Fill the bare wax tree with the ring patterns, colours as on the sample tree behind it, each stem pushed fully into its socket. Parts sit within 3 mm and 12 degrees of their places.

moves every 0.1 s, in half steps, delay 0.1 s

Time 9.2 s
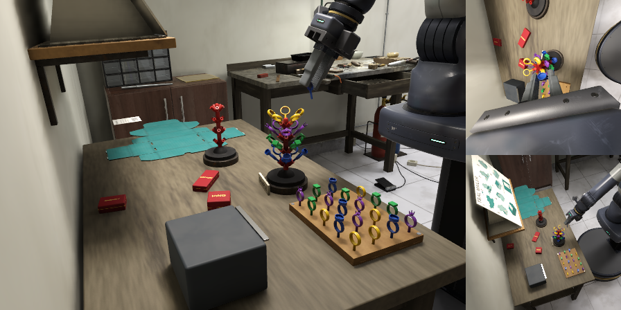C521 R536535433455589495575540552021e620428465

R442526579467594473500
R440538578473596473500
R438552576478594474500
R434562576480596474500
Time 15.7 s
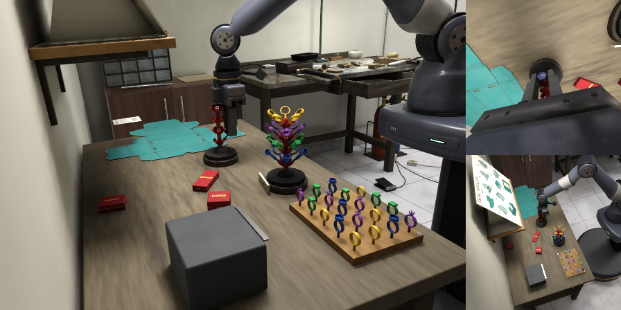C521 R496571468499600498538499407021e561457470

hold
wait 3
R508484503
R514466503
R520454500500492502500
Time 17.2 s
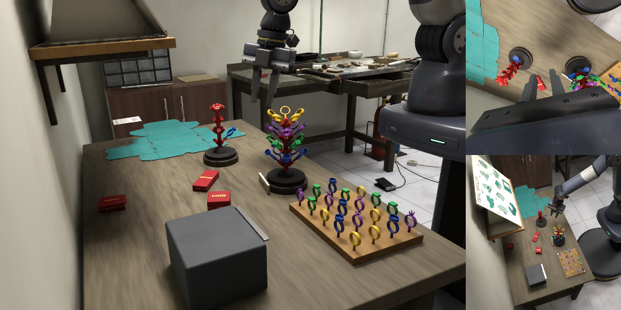C521 R517548452479598499592520466027e593435464

R568470424528406525500
R564482424532410525500
R560492424534412525500
R552506425536414526500
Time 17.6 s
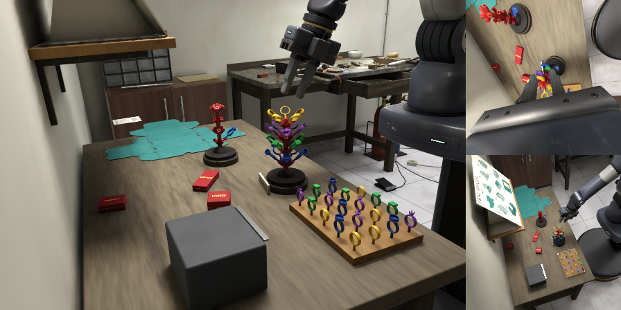C521 R532541436461592498584537539027e611429462

R544518426536418526500
R535528433532426523500
R524534444528438521500
R512536455524450518500
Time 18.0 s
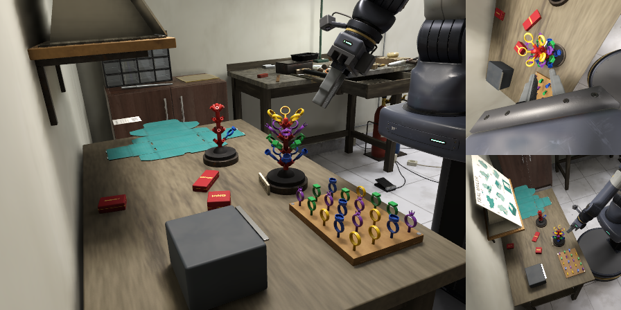C521 R542544420447584492537531588027e614429458

R508538461521456516500
R505540466519460516500
R501540468517462516500
R499544468517462516500
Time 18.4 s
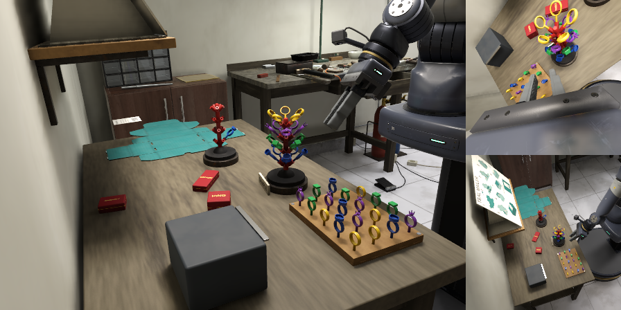C521 R545553411440579487501518598027e608432448

R497548470515462516500
R495554471513464515500
R492556475511470513500
R496550483507478509500
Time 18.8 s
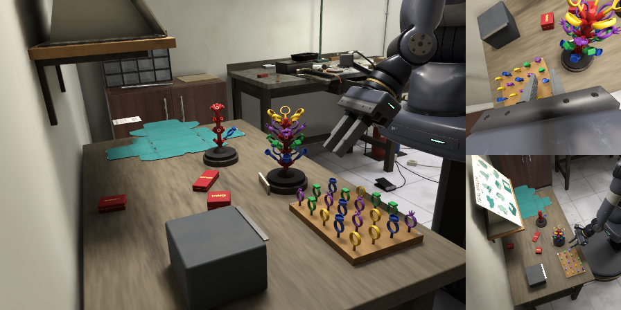C521 R544564404436574478473505596027e598439436

R499536492504488504500
R500522498
R500510500
R500504502
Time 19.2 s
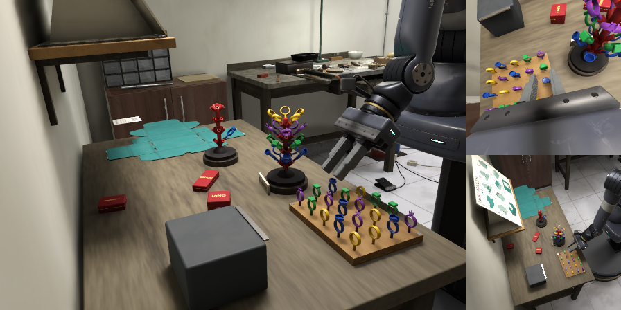C521 R544572402436572474463500593027e591447427

hold
hold
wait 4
R500498504
hold
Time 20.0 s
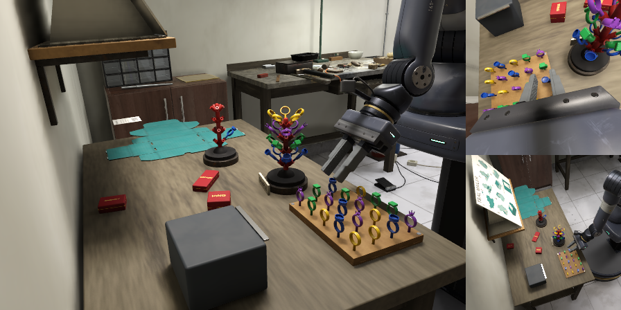C521 R544573402436572474463500593027e590447427

hold
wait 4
R500506500
R500514500
R500520500
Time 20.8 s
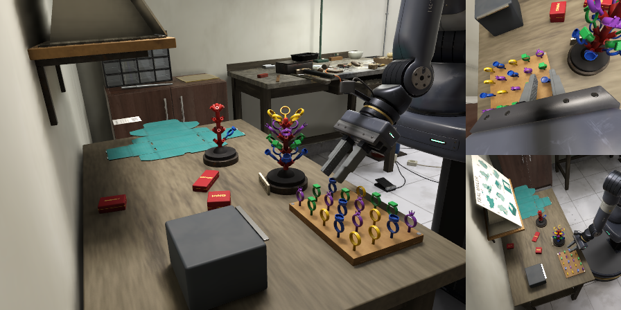C521 R544574402436572474463500593027e590448427

R502522502
R502520502
R500516500
R500510500
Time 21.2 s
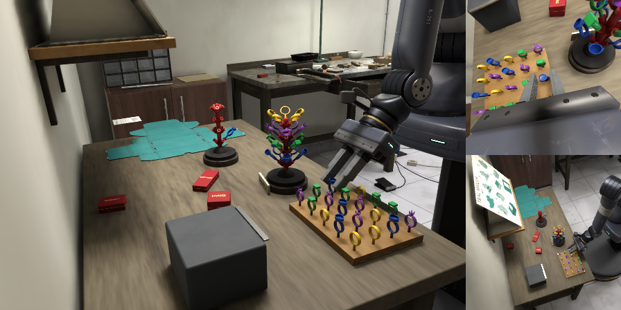C521 R544578402436572474463500593027e587452423

R500504502
hold
hold
R502500502500500500493
hold
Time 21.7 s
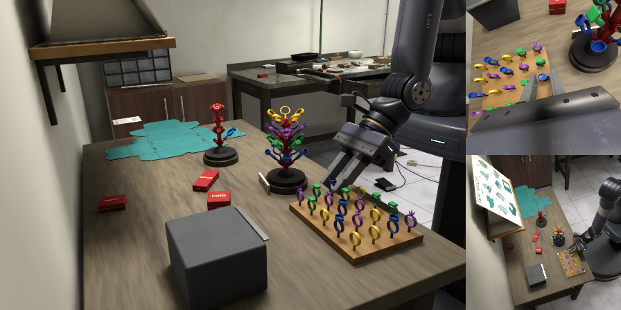C521 R544580402436572474463500593027e586453422

hold
hold
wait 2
R500480502
R500460502
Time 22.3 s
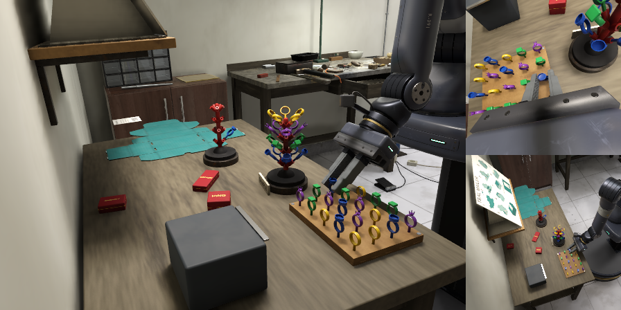C521 R544580402436572474463500593021e586453422

R500434504496506498500
R498418504492514495500
R495418508483528490500
R493424511476542484500
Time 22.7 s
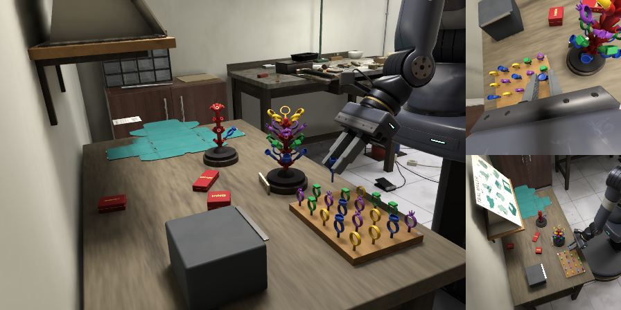C521 R543567402436572475467503594021e595442432

R491436513472546481500
R489444513472548483500
R488450517470550483500
R486452521468552483500
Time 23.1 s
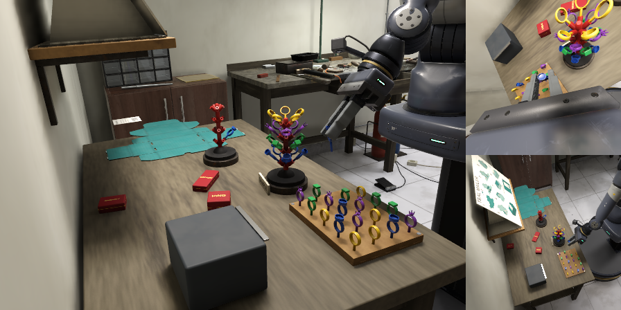C521 R541553404438576482501524597021e605434445

R481454526466558481500
R477456530462564478500
R472460537456572476500
R467462545452582473500
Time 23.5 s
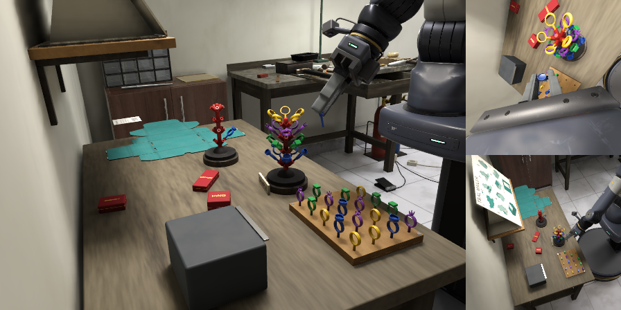C521 R537542409442581487544544578021e611430454

R465470547454584473500
R461478548454588473500
R459490552456592474500
R458498554458592474500
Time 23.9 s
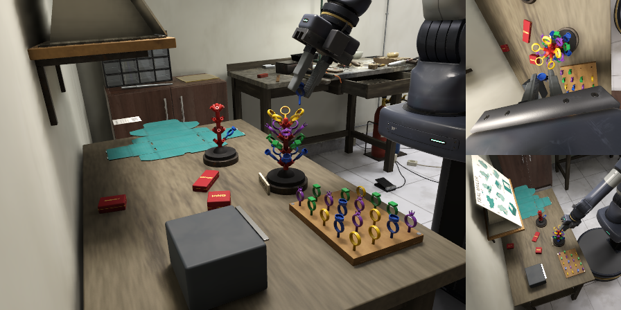C521 R529536419452588491586548518021e611429459

R456506554462592476500
R456514554466592477500
R456522554468596475500
R457526552472596477500
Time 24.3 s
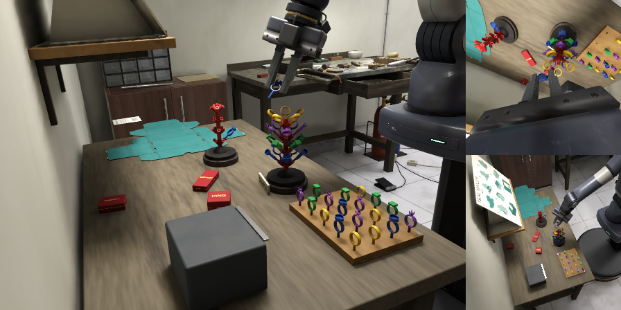C521 R520537430465594494579526445021e603431459

R457534550476598478500
R459542548480596478500
R459550548484598478500
R461554546486598481500
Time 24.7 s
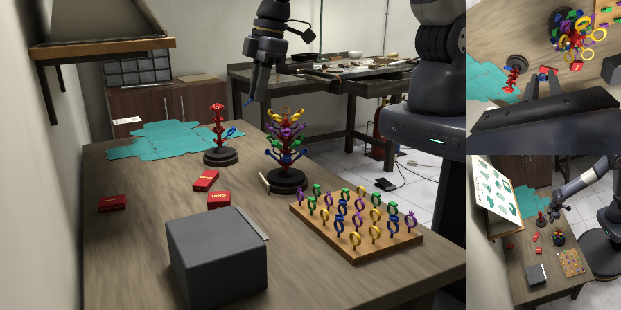C521 R510544441479598497523502403021e588437460

R461560546490600481500
R464562543496596483500
R466558537499582486500
R473550529499564490500
